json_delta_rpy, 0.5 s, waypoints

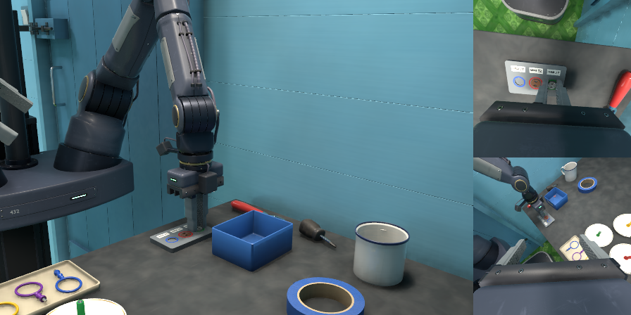R 416 -125 270, 24 70 -67, 85 -49 -21, 110. L 456 185 22, 1 0 -100, -9 100 0, 15. Camera 1145 -337 402, -71 65 -27, 67 74 1

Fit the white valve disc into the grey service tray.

{"right": {"position": {"x": 0.0, "y": 0.1, "z": 0.0}, "rotation": {"roll": 0.0, "pitch": -0.1, "yaw": 0.0}}, "left": {"position": {"x": -0.4, "y": 0.5, "z": 7.2}, "rotation": {"roll": 0.1, "pitch": -0.4, "yaw": 0.0}, "grip": 0.57}}
